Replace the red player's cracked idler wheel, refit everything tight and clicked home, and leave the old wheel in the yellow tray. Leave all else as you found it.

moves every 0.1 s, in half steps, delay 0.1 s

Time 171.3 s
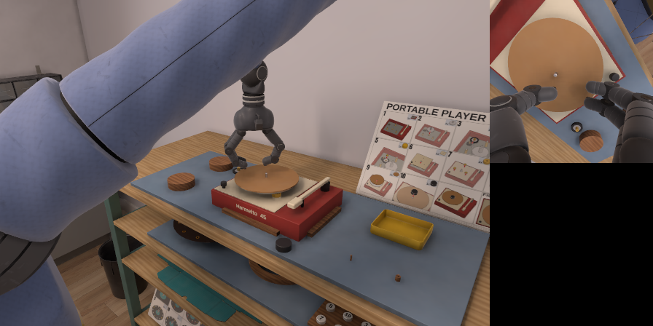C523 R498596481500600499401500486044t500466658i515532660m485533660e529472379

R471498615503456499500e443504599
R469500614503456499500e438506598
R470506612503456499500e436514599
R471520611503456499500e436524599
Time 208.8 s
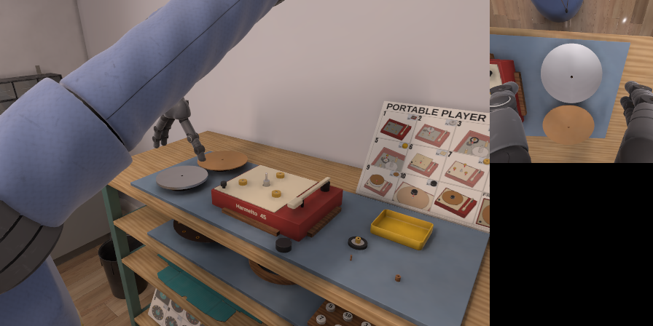C523 R439593505499600500425500566152t500395669i515603670m485603670e503478420

hold
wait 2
R497498498
hold
hold
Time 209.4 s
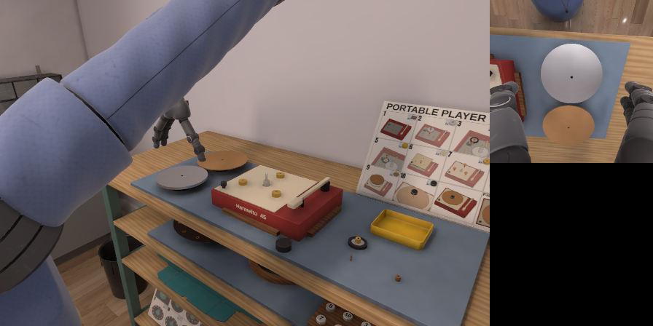C523 R439593505500600500425500566152t500395669i515603670m485603670e503478420

hold
Rt500501501i500499501m500499501
Rt500505503i500495503m500495503
Rt500509506i500491506m500491506
Rt500511507i500489507m500489507
Rt500509505i500491505m500491505
hold
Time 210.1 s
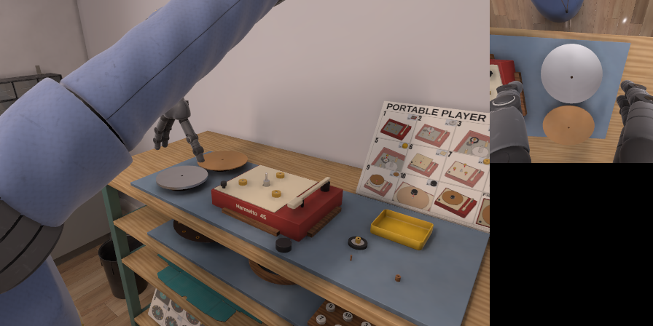C523 R439593505500600500425500566152t500403674i515596675m485596675e503478420

hold
hold
R505498496501508498500t500502500i500496501m500496501e501494496
R514498490501514498500t500511500i500488501m500488501e502486487
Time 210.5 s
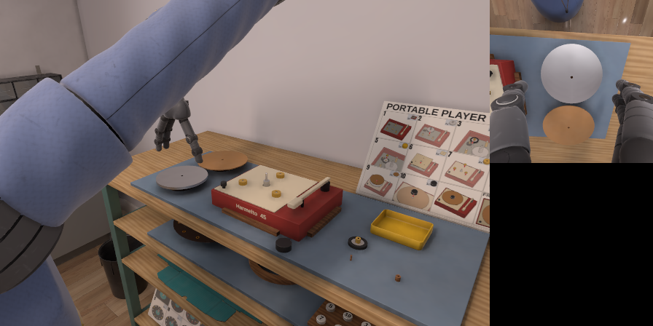C523 R439593505500600500425500566152t500408677i515591678m485591678e503478420

R523498484500520500500t500511500i500487500m500487500e507480478
R529498479500528500500t500510500i500489500m500489500e518490476
R537496477500534500500t500508499i500490499m500490499e531504472
R545498472500540500500t500507500i500489500m500489500e540514469
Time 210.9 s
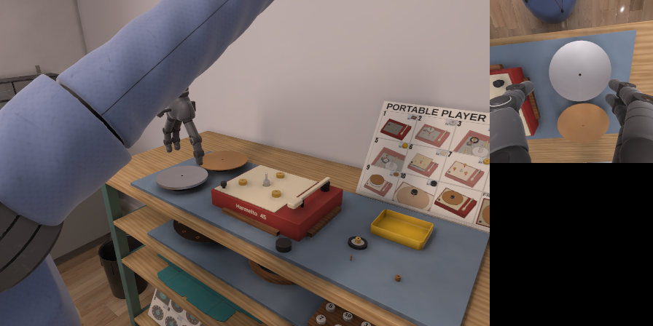C523 R445593501500600500438500579134t500421677i515576678m485576678e505474415

R552498470498544499500t500506500i500489500m500489500e545516465
R554498466498548499500t500507500i500488500m500488500e545516463
R554500466498548499500t500507500i500488500m500488500e538506458
R554498466500550500500t500508500i500488500m500488500e524484454
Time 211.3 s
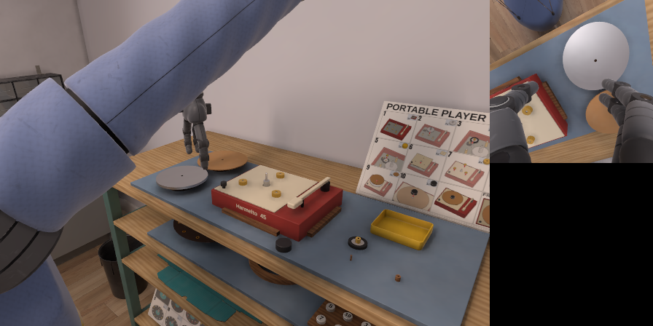C523 R457593494500600500468500595111t500429677i515563678m485563678e514476407

R554496466500548500500t500508500i500488500m500488500e526488455
R557496466498548499500t500509500i500488500m500488500e535504456
R557500466498550499500t500509500i500488500m500488500e539516456
R557500466498550499500t500509500i500488500m500488500e539516456
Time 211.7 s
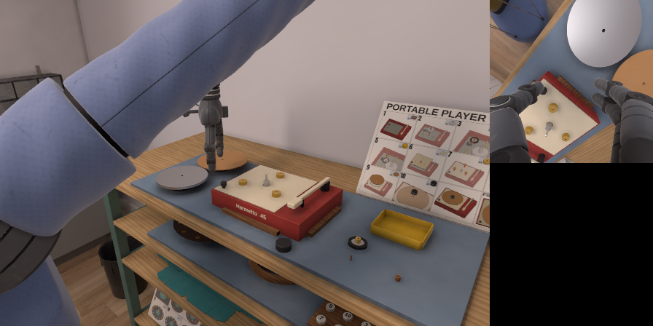C523 R470593487500600500505500600087t500439677i515549678m485549678e521474397

R554498466498548499500t500509500i500488500m500488500e539518456
R554500466500548500500t500510500i500488500m500488500e537518455
R550506469500546500500t500511500i500488500m500488500
R545512472499540497500t500512500i500488500m500488500
